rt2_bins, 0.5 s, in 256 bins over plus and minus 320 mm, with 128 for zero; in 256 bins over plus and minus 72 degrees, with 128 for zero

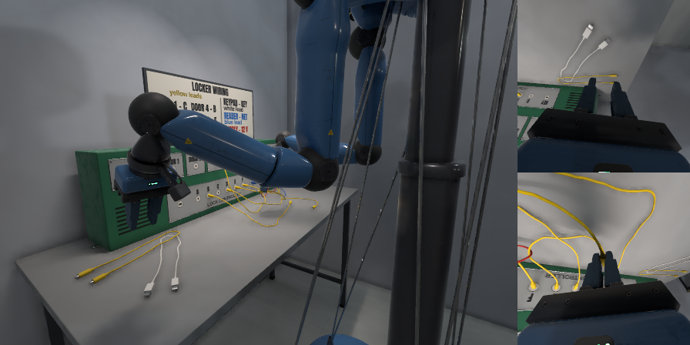R 445 -131 918, 30 27 -91, -59 81 5, 10. L 353 449 988, 46 -7 -88, 15 99 0, 29. Base. Camera -111 686 1157, 57 -80 -17, -82 -58 -2

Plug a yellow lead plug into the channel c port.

0 174 144 130 164 149 86 255 128 128 128 128 128 128 176 128 128 128
